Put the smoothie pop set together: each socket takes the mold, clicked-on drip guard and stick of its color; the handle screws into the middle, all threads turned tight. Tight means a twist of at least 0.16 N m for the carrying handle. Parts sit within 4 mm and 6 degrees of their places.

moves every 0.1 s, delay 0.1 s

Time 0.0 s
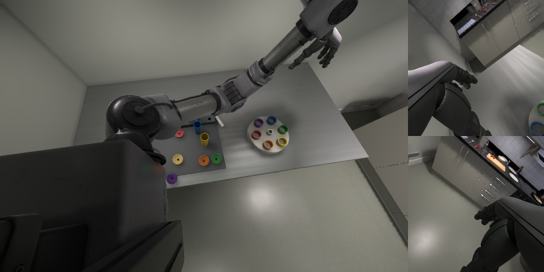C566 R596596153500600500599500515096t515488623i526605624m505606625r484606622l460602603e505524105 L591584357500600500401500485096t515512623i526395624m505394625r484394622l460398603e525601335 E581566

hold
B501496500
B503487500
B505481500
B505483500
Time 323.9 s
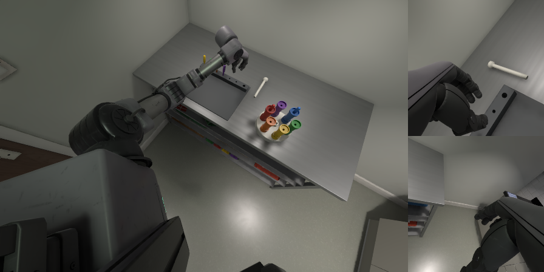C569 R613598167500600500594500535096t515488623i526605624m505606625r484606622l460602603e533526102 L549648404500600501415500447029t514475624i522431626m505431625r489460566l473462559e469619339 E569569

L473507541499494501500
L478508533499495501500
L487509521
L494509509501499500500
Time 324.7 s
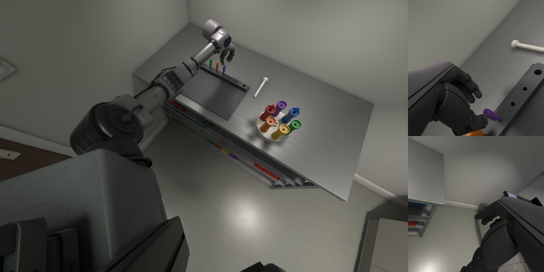C569 R613598167500600500594500535096t515488623i526605624m505606625r484606622l460602603e533526102 L538653421499600500420500440029t514475624i522431626m505431625r489460566l473462559e470613343 E569569

L501503500
L500508500
L500514500
L500519500
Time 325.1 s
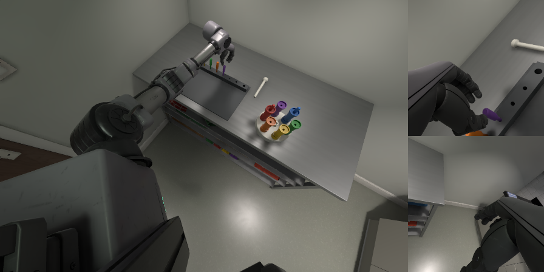C569 R613598167500600500594500535096t515488623i526605624m505606625r484606622l460602603e533526102 L538655421499600500420500440029t514475624i522431626m505431625r489460566l473462559e471614342 E569569

L501519500500500499500t501496500i500504500m500503500
L500515500t501495500i499506500m500505500
L499509500t500495500m500505500
Lt500496500i499506500m500505500
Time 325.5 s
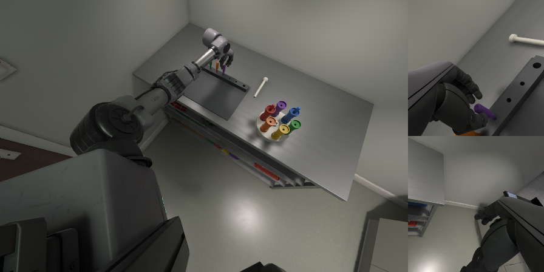C569 R613598167500600500594500535096t515488623i526605624m505606625r484606622l460602603e533526102 L538662421500600500420500440021t515471624i522435626m505435625r489460566l473462559e472615341 E569569

Lt500496500i499506500m500505500
Lt500496500i499506500m500505500
Lt500496500i499506500m500505500
Lt500501500i500503500m500505500
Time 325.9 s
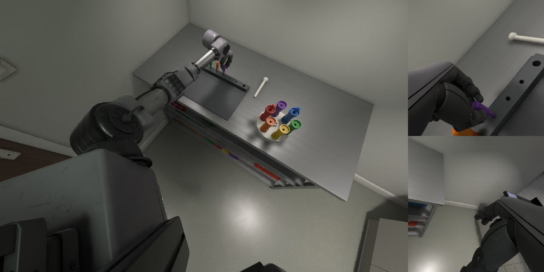C569 R613598167500600500594500535096t515488623i526605624m505606625r484606622l460602603e533526102 L538663421500600500420500440011t515467625i521441626m505440625r489460566l473462559e472615341 E569569

Li500501499m500505500
Lt501492498i500505498m500502499
Lt501484496i499507498m500503498r500500497l500500498
Li499507498
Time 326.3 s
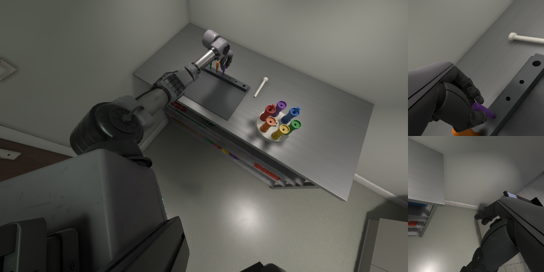C569 R613598167500600500594500535096t515488623i526605624m505606625r484606622l460602603e533526102 L538663421500600500420500440009t515468625i521444625m505443626r489460566l473462559e472615341 E569569

Lt501486496i499508497m500505497r500500497l500500497
L500495500i499509497r500500497
L500486500l500500498
L501474499r500500497l500500498
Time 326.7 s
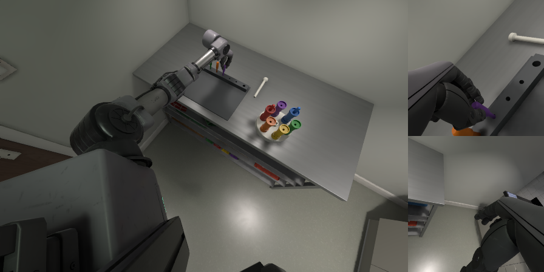C569 R613598167500600500594500535096t515488623i526605624m505606625r484606622l460602603e533526102 L538661421500600500420500440008t515466625i521444626m505442625r489460562l473462556e471615342 E569569

L503462497500501500500
L511461489500502500500t502487496r500499497l500499498
L523472476500503500500t502485495i499509496m500506497l500499498
L532482466499505500500t502484495i499510496m500507497r500499498l500499498
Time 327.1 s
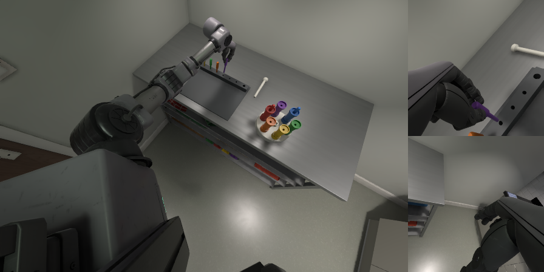C569 R613598168500600500594500535096t515488623i526605624m505606625r484606622l460602603e533526102 L541646418500600501419501441008t515466625i521444626m505442625r488459558l473462554e470614342 E569569

L536487462499506500500t503482494i499511496m500508497r500499498l500499498
L536487462500506500500
L536488462500506500500r500499499l500499499
L536489463499506500500r500499499l500499499
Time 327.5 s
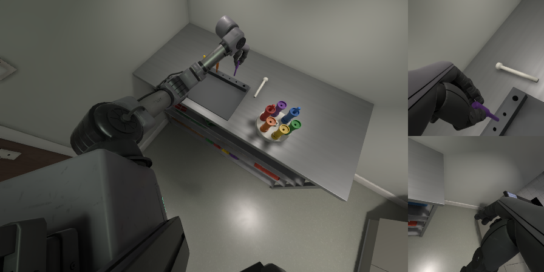C569 R613598167500600500594500535096t515488623i526605624m505606625r484606622l460602603e533525102 L556640401500600501414501448007t515466625i521444626m505443625r488458556l472461552e480618336 E569569

L536489463499507500500
L535488464500507500500
L535488463500507500500
L536488462500507500500
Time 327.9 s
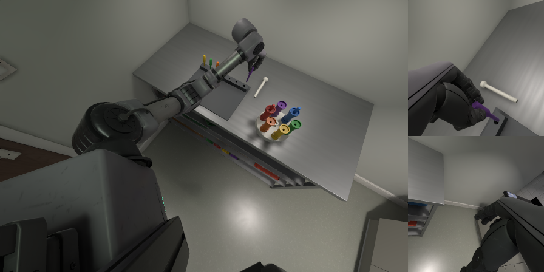C569 R613598167500600500594500535096t515488623i526605624m505606625r484606622l460602603e533525102 L571635385500600500410500457007t515466625i521444626m505443625r488457555l472460551e493620328 E569569

L535488463500507500500
L535488463499507500500
L536488462499507500500
L536489463500506500500
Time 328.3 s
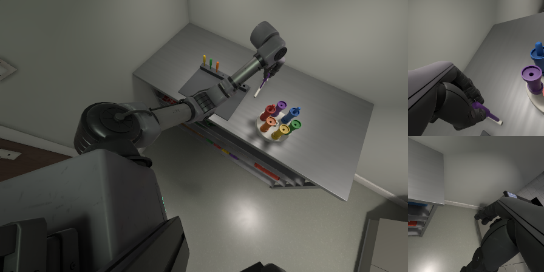C569 R613598167500600500594500535096t515488623i526605624m505606625r484606622l460602603e533525102 L587630368500600500406500467007t515466625i521444626m505443625r488457555l472460551e508618317 E569569

L536489462500506500500
L535492464500505500500
L534497465500505500500
L525505473
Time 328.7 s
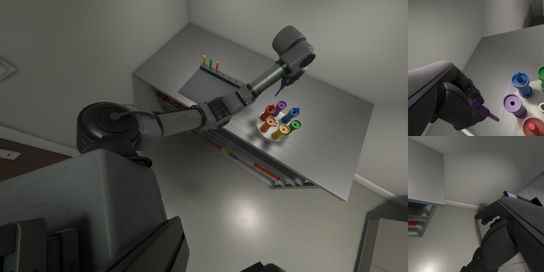C569 R613598167500600500594500535096t515488623i526605624m505606625r484606622l460602603e533525102 L602626352500600500403500475007t515466625i521444626m505443625r488457555l472460551e520613306 E569569

L514512484500502500500
L506512494
L501506499
hold
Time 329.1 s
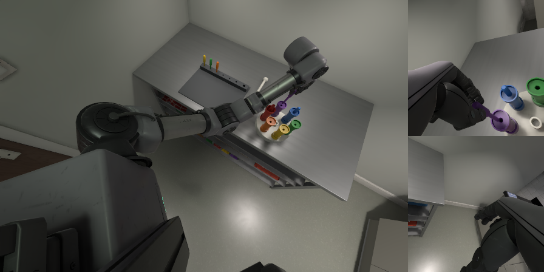C569 R613598167500600500594500535096t515488623i526605624m505606625r484606622l460602603e533526102 L607630346500600500403500477007t515466625i521444626m505443625r488457555l472460551e521613302 E569569

hold
L500500500
L500502500
L500504500500500499500
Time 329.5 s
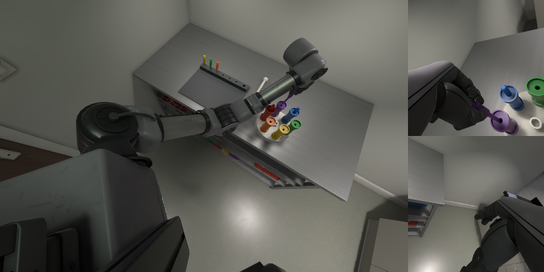C569 R613598167500600500594500535096t515488623i526605624m505606625r484606622l460602603e533526102 L607630346500600500403500477007t515466625i521444626m505443625r488457555l472460551e521613302 E569569

L500507500500500498500
L499508500500500498500
L499508500
L500507501
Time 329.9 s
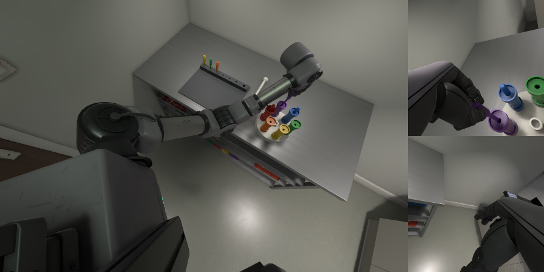C569 R613598167500600500594500535096t515488623i526605624m505606625r484606622l460602603e533526102 L607634346502600500403502477007t515466625i521444626m505443625r488457555l472460551e519616302 E569569

L500505501
L500502500
hold
hold
hold
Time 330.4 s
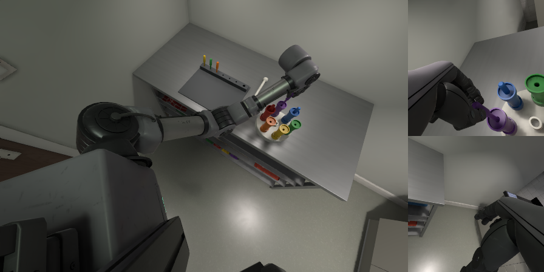C569 R613598167500600500594500535096t515488623i526605624m505606625r484606622l460602603e533526102 L607635346502600500403502477007t515466625i521444626m505443625r488457555l472460551e519616302 E569569

L500505500
L500512500
L500519500499500499500
L500523500
L500522500
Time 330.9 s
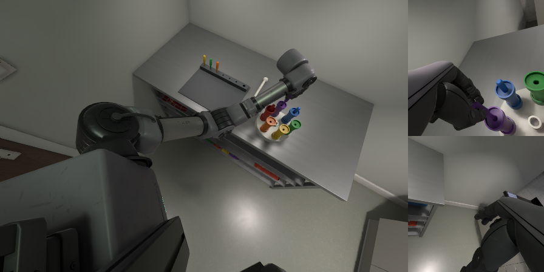C569 R613598167500600500594500535096t515488623i526605624m505606625r484606622l460602603e533526102 L607641346503600499403503477007t515466625i521444626m505443625r488457555l472460551e517619302 E569569

L500517500
L500512500
L500509500t501487496i499509497m500505498
L500505500t500495499i500503499m500502499
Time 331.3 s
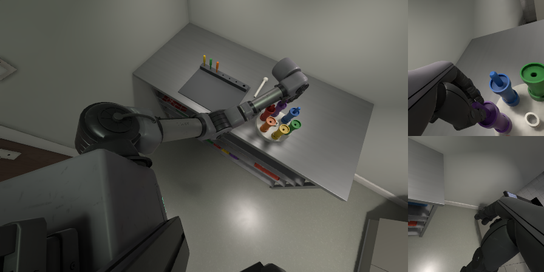C569 R613598167500600500594500535096t515488623i526605624m505606625r484606622l460602603e533526102 L607648346503600499403503477007t515466625i521444626m505443625r488457555l472460551e516621301 E569569

L500502500t500501500i500499500m500499500
hold
Lt500501500i500499500m500499500
Li500499500m500499500
Lt500503500i500497500m500497500
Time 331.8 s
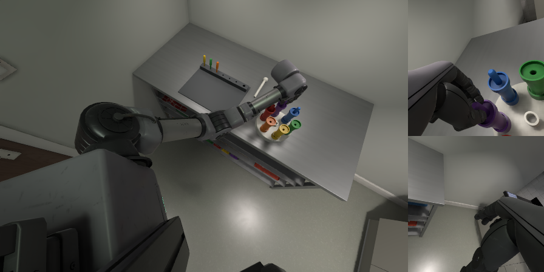C569 R613598167500600500594500535096t515488623i526605624m505606625r484606622l460602603e533526102 L607649346503600499403503477012t515468625i521442626m505441626r488457555l472460551e516621301 E569569

Lt500506499i501491499m500493499r500501503l500501502
Lt500507499i501491499m500492499r500501505l500501504
Lt500503500m500495500r500501505l500501504
L500498500t500499500i500499500m500499500r500501506l500501505
L500490500t501501500i500498500m500497500r500501505l500501504
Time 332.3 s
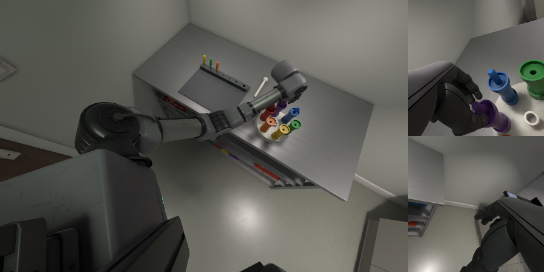C569 R613598167500600500594500535096t515488623i526605624m505606625r484606622l460602603e533526102 L607649346503600499403503477026t514474624i522433625m505433625r488459560l473461555e516621301 E569569

L499480501i500498500r500501505l500501504
L492474508
L484474516500498500500t500501500
L473486527500496501500
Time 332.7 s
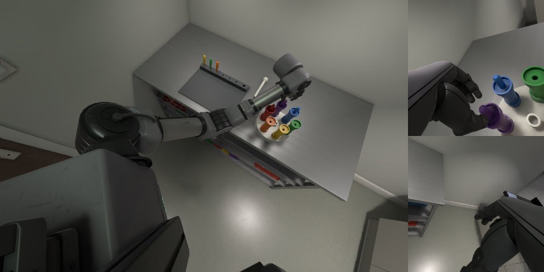C569 R613598167500600500594500535096t515488623i526605624m505606625r484606622l460602603e533526102 L605640348504600499403503477029t515475624i522431625m505431625r489460566l473462559e515619304 E569569

L465499535500496501500
L461506539500495501500
L462507538500495500500
L463508538500494500500
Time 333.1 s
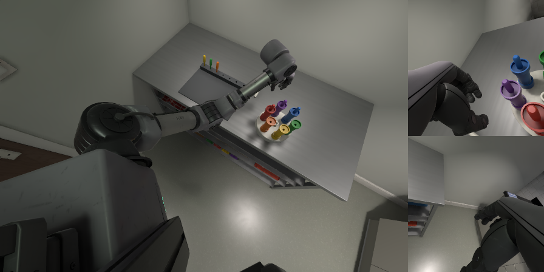C569 R613598167500600500594500535096t515488623i526605624m505606625r484606622l460602603e533526102 L590639363503600500405502470030t515475624i522431625m505430625r489460566l473462559e503623316 E569569

L462508539500494501500
L462507539500494501500
L461507539500493501500
L461507539500493500500
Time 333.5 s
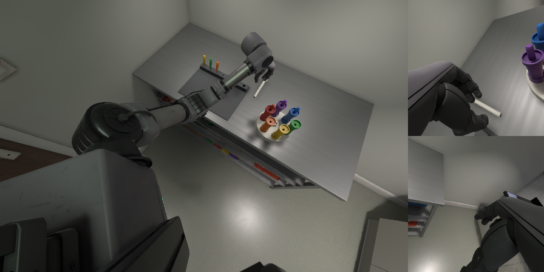C569 R613598167500600500594500535096t515488623i526605624m505606625r484606622l460602603e533526102 L574642381502600500408502462030t515475624i522431625m505430625r489460566l473462559e489623327 E569569

L462507538500493500500
L461507539500493501500
L462507538500494501500
L462507539500494500500
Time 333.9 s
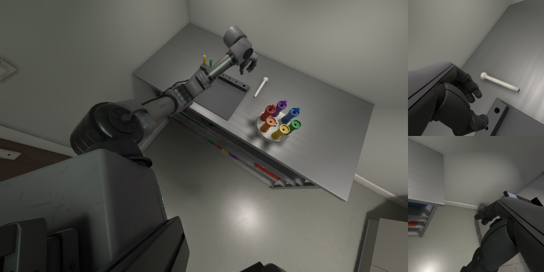C569 R613598167500600500594500535096t515488623i526605624m505606625r484606622l460602603e533526102 L560645395501600500412501453030t515475624i522431625m505430625r489460566l473462559e479621335 E569569

L463507538500494500500
L462506538500494501500
L462506538500494501500
L463507537501495500500
